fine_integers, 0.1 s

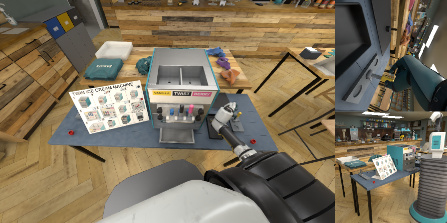R 340 -629 821, -31 -76 -57, 92 -38 0, 14, tips 15 26 125, 15 67 126, 6 44 74, -10 40 66, -22 39 59. Base. Head -20 52. Camera 75 -31 1450, 56 -21 -80, -34 -94 1
34036,-62933,82056,19988,13359,-10423,1411,1485,2624,12492,1511,6719,12560,623,4352,7439,-976,4028,6581,-2171,3921,5935,0,0,0,-3493,9021

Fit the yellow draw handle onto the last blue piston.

33703,-63613,79932,20131,13328,-10539,1396,1501,2624,12497,1494,6752,12560,631,4376,7351,-979,4112,6507,-2135,3961,5900,-3,12,4,-3499,9020
